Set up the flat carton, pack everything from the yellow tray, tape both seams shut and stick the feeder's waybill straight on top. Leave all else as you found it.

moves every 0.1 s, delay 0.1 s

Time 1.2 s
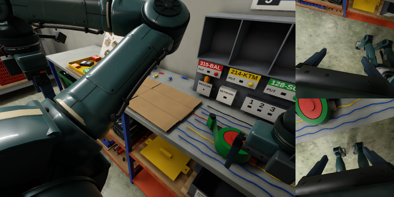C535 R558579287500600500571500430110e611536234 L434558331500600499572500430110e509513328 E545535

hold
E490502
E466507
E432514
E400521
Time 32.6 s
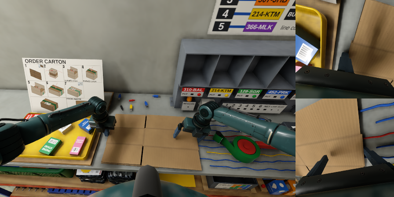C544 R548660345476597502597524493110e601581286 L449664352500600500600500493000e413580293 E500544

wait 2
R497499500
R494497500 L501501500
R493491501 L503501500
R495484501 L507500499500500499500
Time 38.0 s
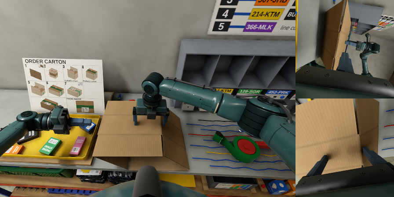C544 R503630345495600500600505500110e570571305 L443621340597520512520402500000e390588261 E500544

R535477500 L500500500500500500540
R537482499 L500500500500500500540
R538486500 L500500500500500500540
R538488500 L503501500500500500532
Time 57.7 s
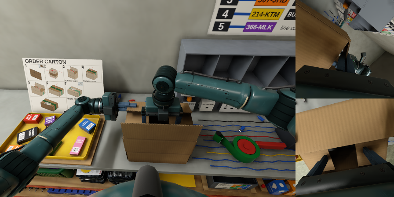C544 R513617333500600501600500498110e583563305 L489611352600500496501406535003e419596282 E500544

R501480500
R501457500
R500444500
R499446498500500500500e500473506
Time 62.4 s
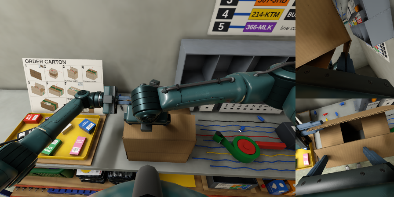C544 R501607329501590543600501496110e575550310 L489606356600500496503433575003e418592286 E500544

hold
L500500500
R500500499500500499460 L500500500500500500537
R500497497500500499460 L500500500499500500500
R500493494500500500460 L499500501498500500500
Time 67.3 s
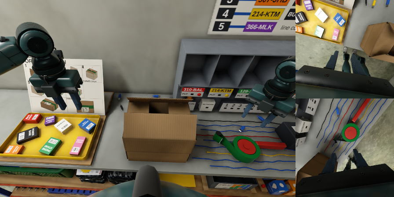C544 R602612333500600500558500419052e631547264 L439588330500600500600500501040e384552282 E500544

R555532505501538499500
R553534504501538499500
R547537503500534499500
R537542503500527500500
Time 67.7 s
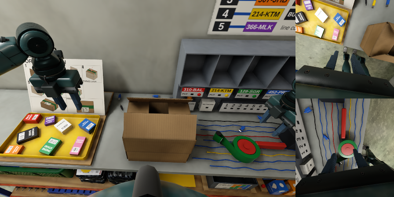C544 R625626335500600500508500400052e631550263 L439588330500600500600500501040e384552282 E500544

R522551503501516500500
R509554502
R500536501
R498514500
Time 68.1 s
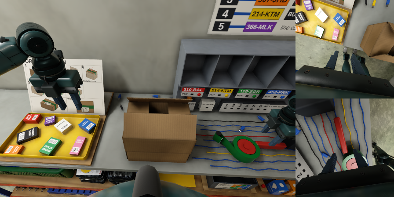C544 R631646335500600500493500400052e627557267 L439588329500600500600500501040e384552282 E500544

R499501500
R499500500500500500500
hold
R500502501
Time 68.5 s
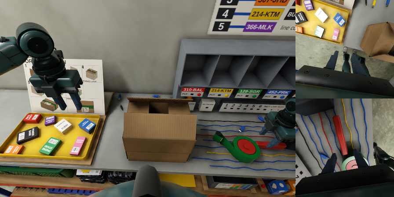C544 R631646335500600500494500400052e627558268 L439588330500600500600500501040e384552282 E500544

R503513501e496503506
R506525500
R504528501
R502525500
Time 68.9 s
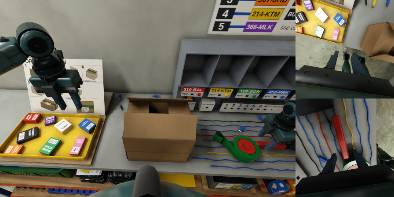C544 R632654335500600500494500400052e624561271 L439588329500600500600500501040e384552282 E500544

R500523500
R500521500
R500514500
hold
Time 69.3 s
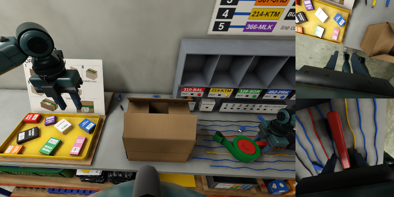C544 R632663335500600500494500400052e621566273 L439588329500600500600500501040e384552282 E500544

hold
hold
R500499500500500500460
R500500500500500500460
R500500500500500500460
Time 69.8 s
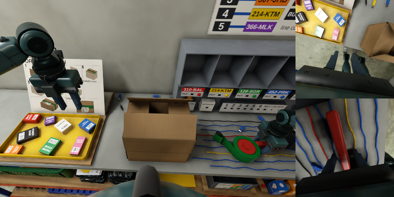C544 R632663335500600500494500400052e621566273 L439588330500600500600500501040e384552282 E500544

R500500500500500500460
R500500500500500500467
hold
R500500500
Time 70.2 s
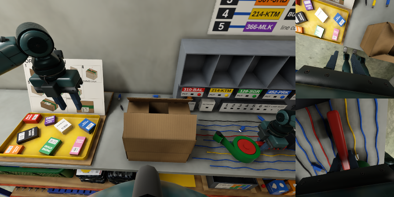C544 R632663335500600500493500400022e621566273 L439588330500600500600500501040e384552282 E500544

hold
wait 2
R500488500
R500475500
R499459501
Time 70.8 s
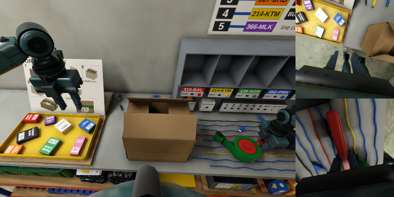C544 R632660335501600500494500400022e622565272 L439588329500600500600500501040e384552282 E500544

R498449500
R495445501
R489447501e511476488
R474454503500498501500e507481492
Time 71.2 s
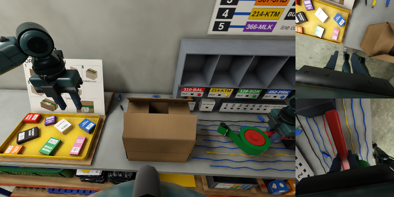C544 R631639336501600501494501400022e628556267 L439588330500600500600500501040e384552282 E500544

R461461505502497501500e504487496
R453468510514496500500e507488486
R453472513525496500500
R468482507519497502500
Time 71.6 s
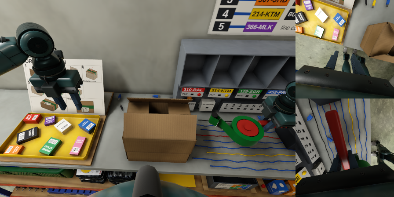C544 R615624339503599514499514401022e631549262 L440588329500600500600500501040e384552282 E500544

R487492502
R498499501
R500500501500500501500
hold
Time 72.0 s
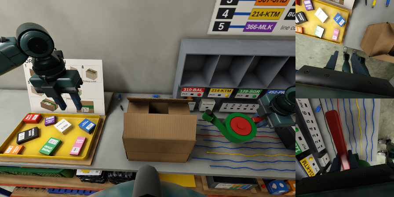C544 R609621340501597526500526403022e633548257 L439588329500600500600500501040e384552282 E500544

hold
R500498500500500502500
hold
R499499499e500494503
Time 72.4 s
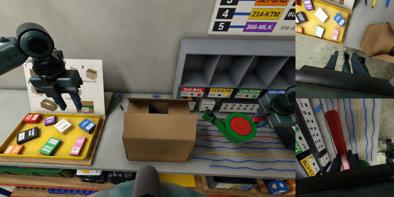C544 R609621340500597526500526403022e633548257 L439588329500600500600500501040e384552282 E500544

R499499499e500491503
Re500491503
hold
hold
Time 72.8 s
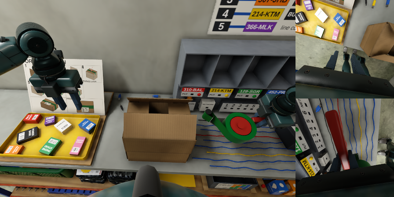C544 R609621340500597526500526403022e633544258 L439588330500600500600500501040e384552282 E500544

hold
Le499494500
Le497487499
Le497483499
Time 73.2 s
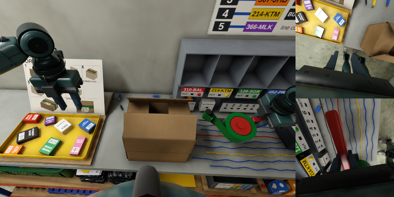C544 R609621340500597526500526403022e633544258 L439588329500600500600500501040e384551282 E500544

Le496480498
Re500499501 Le497480498
Le498482499
hold
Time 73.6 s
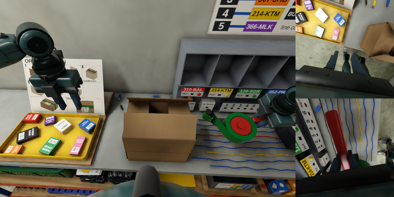C544 R609621340500597526500526403022e633544258 L440588330500600500600500501040e383543282 E500544

hold
L499500500
hold
hold
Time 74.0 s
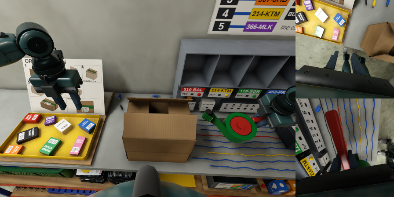C544 R609621340500597526500526403022e633544258 L439588330500600500600500501040e382540281 E500544

hold
B500502498
B499505492
B498510485
B497514479
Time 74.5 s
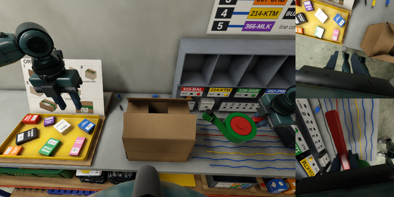C544 R609621340500597526500526403022e633544258 L439588330500600500600500501040e382540281 E500544

B496518473
B495522467
B495526461
B495530457
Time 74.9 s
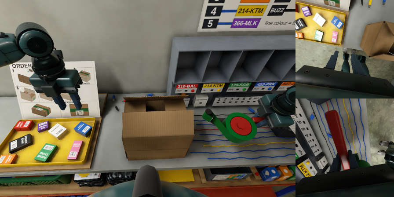C544 R609621340500596526500526404022e633544258 L439588330500600500600500501040e382541281 E500544

B494532452
B493534449
L500500499 B493536446
B494538444
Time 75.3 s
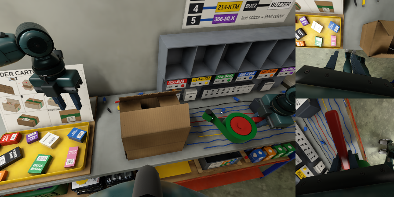C544 R609621340500596526500526404022e633544258 L439588330500600500600500501040e382541282 E500544

R499499500 B494539442
B493540441
B493539441
B493539442
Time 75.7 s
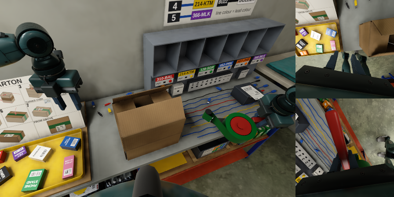C544 R609621340500596526500526404022e633544258 L439588329500600500600500501040e382541281 E500544

B493537445
B494536447
B494534450
B494531453
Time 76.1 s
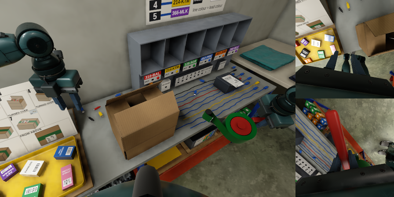C544 R609621340500596526500526404022e634544261 L439588329500600500600500501040e383541280 E500544

B495528458
B495524463
B496521469
B496517475
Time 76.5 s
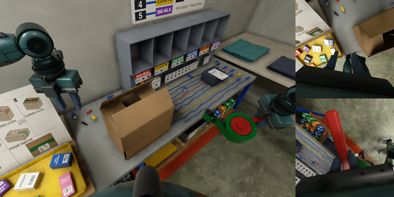C544 R610621340500596526500526404022e634544260 L439588329501600500600499501040e383541280 E500544

B497513481
B498508488
B500504494
hold
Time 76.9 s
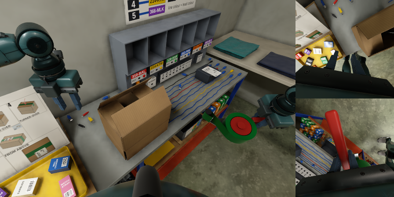C544 R609621340500596526500526404022e633544259 L439588329501600500600499501040e383541281 E500544

hold
hold
hold
R491488513507494499500 L514499507502509499540
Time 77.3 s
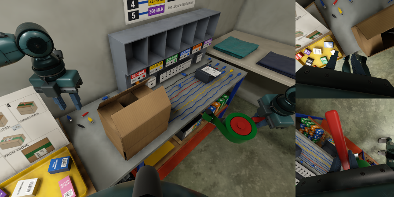C544 R609621340500597526500526403022e633544258 L439588329501600500600499501040e382541281 E500544

R482479526514488497500 L528497515504518498540
R477474532518486497500 L535497518505522498540
R477474531518486497500 L535497518505522498540
R476472530518486497500 L535497517505522498540
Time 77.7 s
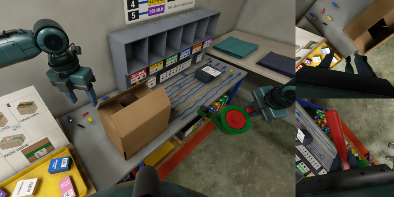C544 R603613350500589545517544412022e632544259 L451587335503600505597498476068e388541287 E500544

R476473530517485497500 L535496518505522497538
R477474530517485497500 L535496518506521497500
R476473530518486497500 L535496518506521497500e521496517
R476473530518486497500 L535497517505522498500
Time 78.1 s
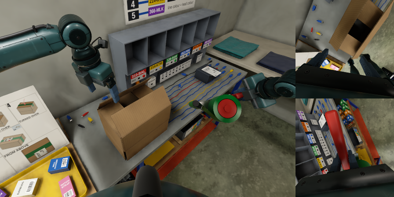C544 R593602364493575566537563432022e631544262 L466586343509599510584498446104e397541296 E500544

R476472529518486496500e495499512 L533499516505521498500
R476472529517486496500e494498514 L527512513504517498500
R475472529517486497500e493500515 L518523509503511498500
R475472529518485497500e493503514 L508520504502505499500
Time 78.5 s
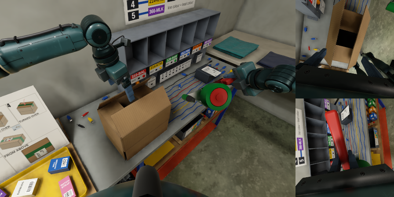C544 R581589378480554582554575463022e629544269 L479590350515598513565499424110e407543303 E500544

R475472528518485496500e492503515
R476472527517486496500e491502516
R476472526517486496500e489500519 L500500499500500500500
R475472527518486496500e487501520 L500500500
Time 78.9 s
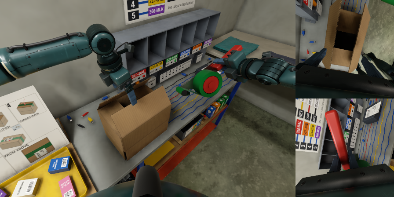C544 R571578390465533588564577496022e624545276 L479592350516598514564500424110e408544303 E500544

R475472527518486496500
R475473526517486497500
R476473525517486496500
R476474525518486496500
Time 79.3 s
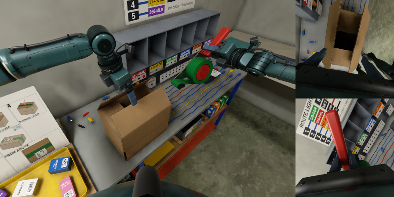C544 R561569400450515585566571526022e619546283 L480593350516598513564500423110e408544303 E500544

R476479524517487496500
R475498518513490497500
R476518512508494497500
R476540507505497498500
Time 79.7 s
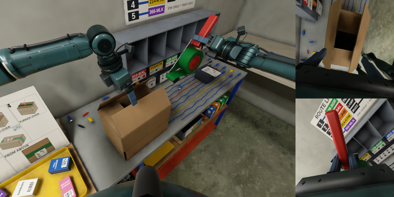C544 R550566409436500577563557552022e606550296 L480593350516598513564500424110e408544303 E500544

R478549504503499499500
R486536501
R495512500
hold
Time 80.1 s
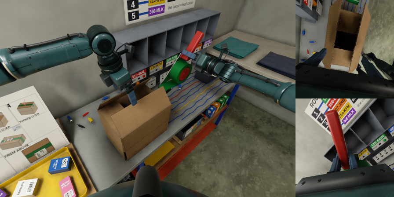C544 R543580410436499576563555554022e599560298 L480593350516598513564500424110e408544303 E500544

hold
hold
R500499500500500499500
R499506500499500500500 L500508501
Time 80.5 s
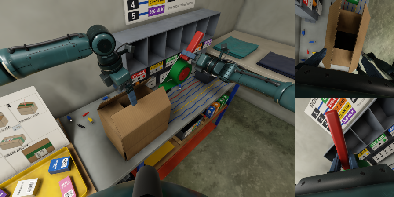C544 R543580410436500576564555554022e599560298 L480593350516598513564500424110e408544303 E500544

R497519501498500502500 L499522503
R495531502497499504500 L499531504500499500500
R495533503497499504500 L500531503
R496529502497499504500 L501527500
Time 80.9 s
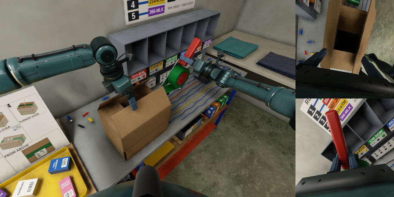C544 R542591411435500576561559553022e593565300 L479603351516598513565500424110e408549303 E500544

R497523500496500505500 L501524498
R498516499496500504500 L500523498
L500521499
R500501500499500501500 L501520498
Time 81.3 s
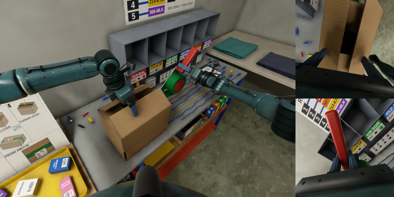C544 R541598411434500576558564550022e588569301 L480611352516598514565501424110e409553303 E500544

L501520498
R500500501 L500518498
hold
L499512499
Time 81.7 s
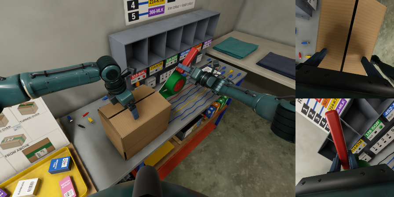C544 R541598411435500576558564550022e588569302 L480614352516598515565501424108e409555303 E500544

L499510499
hold
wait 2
R500499502
hold
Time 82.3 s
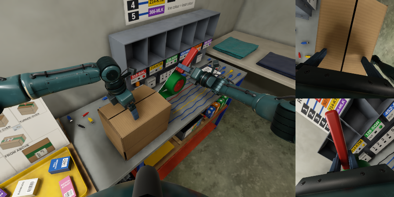C544 R541598411435500576558564550022e587569302 L480614352516598514565501424108e409555303 E500544

R499500502
hold
hold
L499509499499500500464
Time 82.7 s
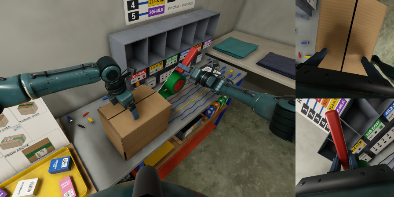C544 R541598412435500576558564550022e587569302 L480614352516598514565501424108e409555303 E500544

hold
hold
hold
hold
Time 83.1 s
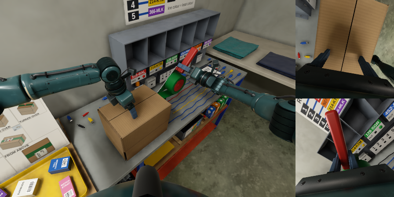C544 R541598412435500576558564550022e587569302 L480615351516598514565500424080e409555302 E500544

hold
L499506499
L500507499
L500508499
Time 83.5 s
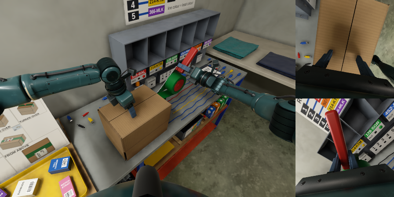C544 R541598412435500576558564550022e587569302 L480615351516598514565500424074e409556302 E500544

L500508499
hold
L500507499
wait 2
R499500500
R498500498 L500508499
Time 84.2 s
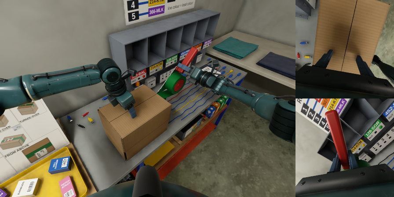C544 R541598412435500576558564550022e587569302 L480616352516598514565500424074e410556302 E500544

R497500497
R496500497
R496499498 L500509500
R496499498
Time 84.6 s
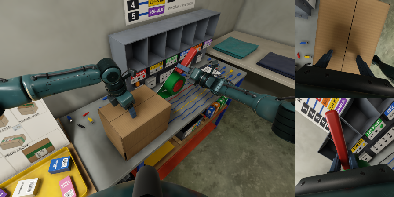C544 R540598411435500576558564550022e588569301 L480616352516598514565500424074e410556303 E500544

R496500498
R496501497
R500500501
hold
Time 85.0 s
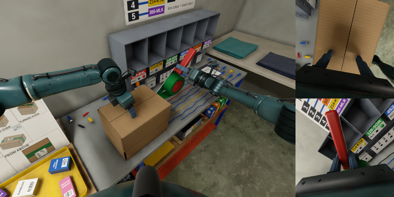C544 R539598410435500576559563551022e590569300 L480616352516598514565500424074e410556303 E500544

hold
hold
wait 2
R497500499
R495499498499500501500
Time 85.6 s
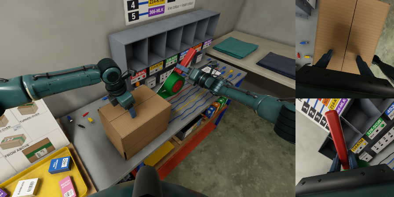C544 R539598410435500576558564550022e589569301 L480616352516598514565500424074e410556303 E500544

R496492498498500502500
R498483500497500504500
R500477501497500504500
R500477502
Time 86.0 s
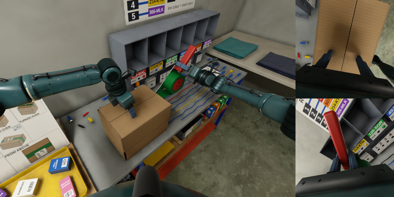C544 R538592409435500576558565549022e593566300 L480616352516598514565500424074e410556303 E500544

R501479502
R501481502500500501500
R499483500502500498500
R496484498504500496500
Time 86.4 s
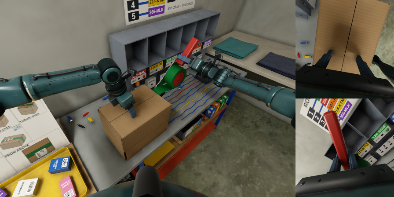C544 R539584410435500576558564550022e597562300 L480616352516598514565500424074e410556303 E500544

R492484495505500494500
R490483492506500493500
R488482491507499493500
R488483491507499493500
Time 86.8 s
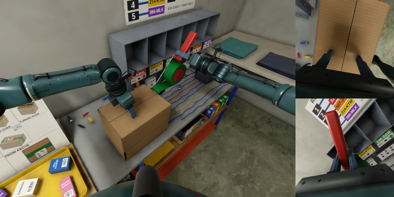C544 R535578407435500576564555554022e600561298 L480616352516598514565500424074e410556303 E500544

R488485490507500492500
R487485490507500492500
R486489489507500492500
R484491488507499492500
